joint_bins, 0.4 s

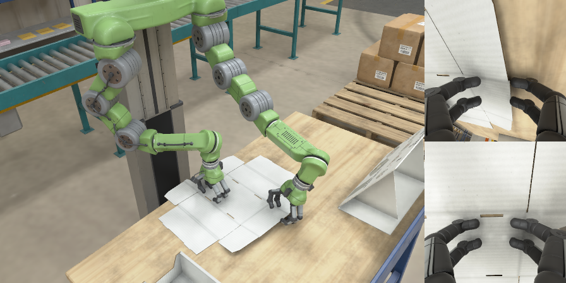R joints -31 -39 60 79 136 125 -12, 334 -43 821, 0 1 -100, -100 0 0, 47, tips 18 -32 131, 18 31 130, -18 31 131, -18 -31 131. L joints -7 46 9 28 160 119 -43, 583 53 833, -28 -31 -91, 95 -20 -22, 45, tips 18 31 131, 18 -30 130, -18 -30 130, -18 33 131. Torso joints 742. Base. Camera 1193 -727 1839, -64 52 -57, 66 75 -5

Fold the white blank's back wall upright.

128 128 128 128 128 128 128 110 128 128 128 128 128 128 128 128 128 128 128 128 130 90 149 167 138 132 179 92 128 128 128 128 128 128 128 128 128 128 126 127 128 128 128 128
